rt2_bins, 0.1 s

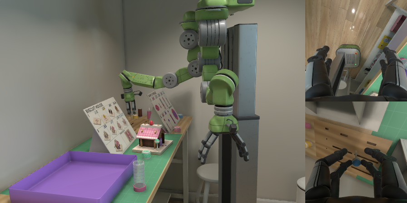R 441 -446 147, -12 -29 -95, 6 95 -29, 40, tips 18 -28 147, 18 28 146, -18 19 150, -18 -18 150. L 133 493 157, 0 0 -100, 100 1 0, 126, tips 18 74 147, 18 -74 147, -18 -74 147, -18 74 147. Base. Camera 428 1319 496, -7 -98 -16, -100 8 -3

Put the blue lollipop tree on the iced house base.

0 125 147 127 124 131 131 174 128 128 128 128 128 128 128 128 128 128 128 128 128 128 128 128 128 128 0 128 128 128 128 128 128 128 128 128 128 128 128 128 128 128
